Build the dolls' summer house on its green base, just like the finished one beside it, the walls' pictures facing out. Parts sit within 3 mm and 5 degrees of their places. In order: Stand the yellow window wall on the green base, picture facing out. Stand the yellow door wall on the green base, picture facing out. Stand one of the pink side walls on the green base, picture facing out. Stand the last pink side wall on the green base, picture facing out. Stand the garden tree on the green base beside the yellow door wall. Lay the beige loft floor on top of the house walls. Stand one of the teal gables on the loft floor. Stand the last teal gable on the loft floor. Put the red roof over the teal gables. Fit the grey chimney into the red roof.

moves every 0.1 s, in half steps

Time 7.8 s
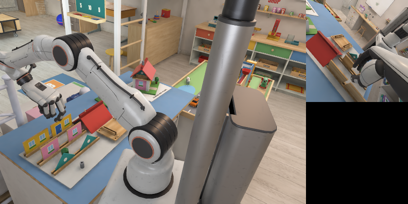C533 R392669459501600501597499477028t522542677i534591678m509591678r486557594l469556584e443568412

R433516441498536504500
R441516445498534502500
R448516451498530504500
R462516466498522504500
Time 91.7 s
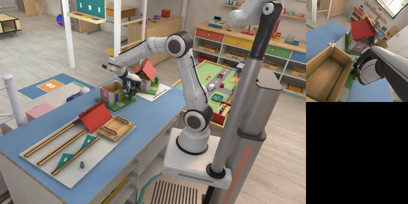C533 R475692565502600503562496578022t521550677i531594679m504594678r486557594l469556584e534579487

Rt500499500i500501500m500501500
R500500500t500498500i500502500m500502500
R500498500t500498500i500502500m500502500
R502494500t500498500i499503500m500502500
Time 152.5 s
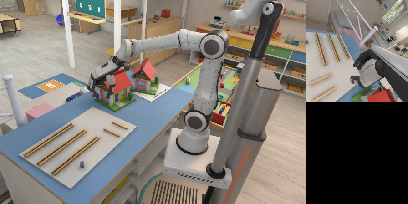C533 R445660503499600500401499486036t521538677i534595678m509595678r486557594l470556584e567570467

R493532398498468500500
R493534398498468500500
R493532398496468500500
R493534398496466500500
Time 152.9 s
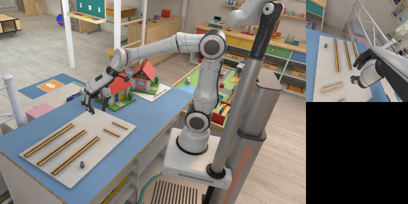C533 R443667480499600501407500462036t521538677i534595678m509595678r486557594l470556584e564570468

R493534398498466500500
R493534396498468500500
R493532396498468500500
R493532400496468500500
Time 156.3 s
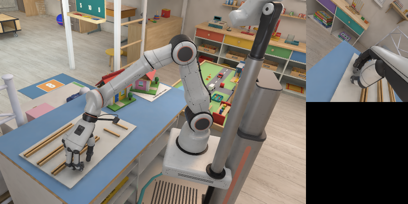C533 R438699420500600500450500413036t521538677i534595678m509595678r486557594l470556584e534576462

hold
hold
hold
Rt500508500i498497501m498497501
Ri498497500m498495499
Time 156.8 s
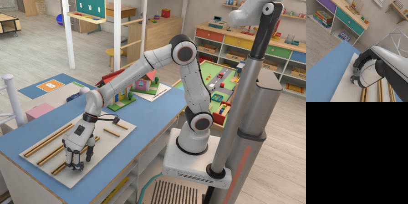C533 R438699420500600500450500413033t522540677i533594679m508595678r486557594l470556584e534576462

Rt500509499i498495499m498494498
Rt501510499i499494499m499494498
Rt501510499m499495499
Rt502509499i499495499m499495499
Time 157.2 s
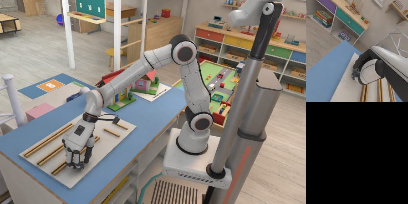C533 R438699420500600500450500413013t522553676i531587678m506587676r486557594l470556584e534576462

Rt502510498i499494499m500495499
Rt502511497m500495499
Rt501513496i500494498m500495498
Rt500513496i500494498
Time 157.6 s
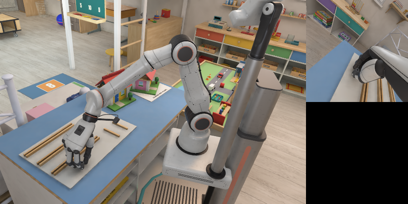C533 R438699420500600500450500413005t524558676i531586678m505583676r486557594l470556584e534576462

Rt499513496
Rt499514495m501497499
Rt498514495
R502490502
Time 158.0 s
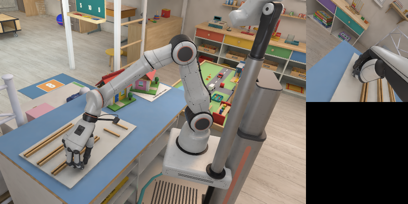C533 R438699420500600500450500413005t523559676i531587678m506584676r486557594l470556584e534576462

R502478506500502500500
R502466522500508500500
R504458544500514500500
R503454570500524500500
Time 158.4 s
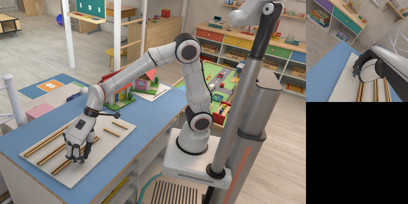C533 R438692425500600500445500416005t522560676i531587678m506585676r486557594l470556584e540574464

R505456586500532500500
R505458600500536500500
R505460604500536498500
R505460606502538498500
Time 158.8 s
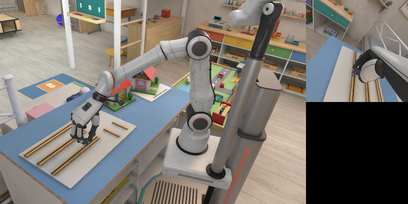C533 R439684443499600499428499431005t522560676i531587678m506585676r486557594l470556584e551571467

R505462606502538500500
R505462604502536500500
R505462604502536498500
R503462604504538498500
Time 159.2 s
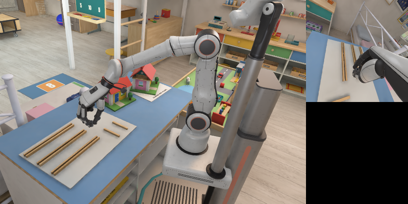C533 R440675468499600498410498456005t522560676i531587678m506585676r486557594l470556584e560570468

R503460608504538498500
R505460604504536500500
R503460604504536500500
R503462604502538498500
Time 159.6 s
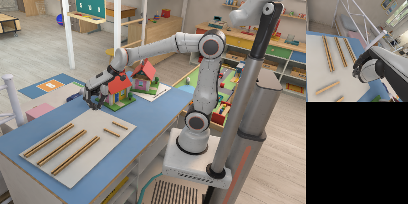C533 R441666491499600499401499483005t522560676i531587678m506585676r486557594l470556584e565570468

R503462604502538498500
R503462606504538500500
R503460606504538500500
R505462604502536498500
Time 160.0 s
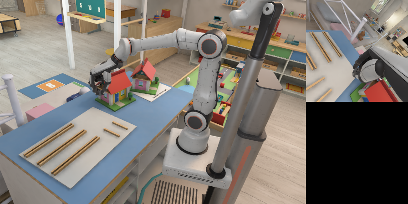C533 R442658514499600499401499512005t522560676i531587678m506585676r486557594l470556584e564570468

R503460606504538498500
R503462606504538500500
R503460606504538500500
R503462604502538498500
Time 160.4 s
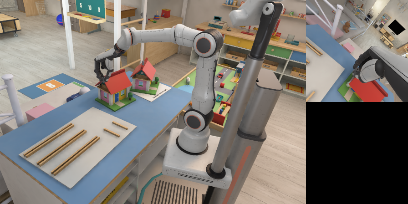C533 R443650537499600499408500539005t522560675i531587678m506585676r486557594l470556584e560570472

R503464600502536498500
R503472588504530500500
R501482568504524500500
R500494540504516500500
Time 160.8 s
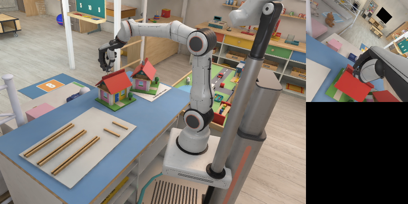C533 R444644555499600499419500559005t522560675i531587678m506585676r486557594l470556584e555571477

R500500520
R502500506
hold
hold
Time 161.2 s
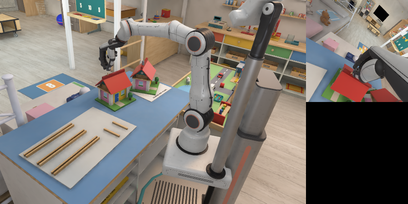C533 R444644558499600500421499562005t522560675i531587678m506585676r486557594l470556584e554571478

hold
hold
R502500498500502500500
hold
R500500498500500500500
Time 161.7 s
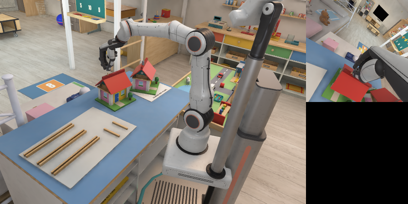C533 R444644558499600500422499562005t522560675i531587678m506585676r486557594l470556584e554571477

R500498498
hold
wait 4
R502502498500500502500
R504506498502500506500
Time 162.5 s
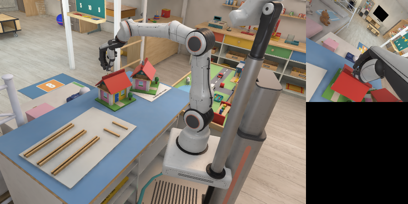C533 R443644558499600501422499562005t522560675i531587678m506585676r486557594l470556584e554571477

R506510496504500508500
R506508496504500510500
R504508498
R504508500
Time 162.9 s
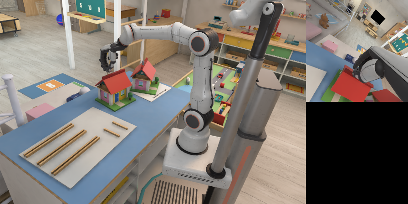C533 R444647557493600503422493562005t522560675i531587678m506585676r486557594l470556584e557571475

R502508498
R502508498
R502508500
R502508500
